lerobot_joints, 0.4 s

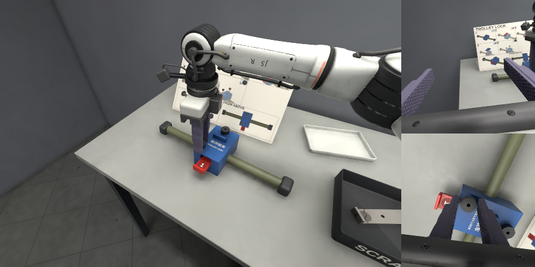R joints 95 11 -89 75 -86 93 -2, 506 -22 886, 0 0 -100, 91 -41 0, 35. L joints -14 42 56 114 114 -70 139, 426 414 1057, 81 -58 -7, -58 -81 3, 128. Torso joints 278. Base. Camera 153 -4 1253, 73 -3 -68, -5 -100 0
{"right_j1.pos": 94.6, "right_j2.pos": 11.4, "right_j3.pos": -89.1, "right_j4.pos": 75.2, "right_j5.pos": -86.1, "right_j6.pos": 92.9, "right_j7.pos": -1.9, "right_grip.pos": 27, "left_j1.pos": -14.3, "left_j2.pos": 41.8, "left_j3.pos": 56.1, "left_j4.pos": 114.4, "left_j5.pos": 113.7, "left_j6.pos": -69.7, "left_j7.pos": 138.8, "left_grip.pos": 100, "t1.pos": 278.3, "forward.pos": 0.0, "left.pos": 0.0, "turn_left.pos": 0.0}

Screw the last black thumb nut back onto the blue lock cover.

{"right_j1.pos": 93.9, "right_j2.pos": 11.3, "right_j3.pos": -87.9, "right_j4.pos": 75.1, "right_j5.pos": -87.0, "right_j6.pos": 93.6, "right_j7.pos": -56.5, "right_grip.pos": 27, "left_j1.pos": -14.3, "left_j2.pos": 41.8, "left_j3.pos": 56.1, "left_j4.pos": 114.4, "left_j5.pos": 113.7, "left_j6.pos": -69.7, "left_j7.pos": 138.8, "left_grip.pos": 100, "t1.pos": 278.3, "forward.pos": 0.0, "left.pos": 0.1, "turn_left.pos": 0.0}
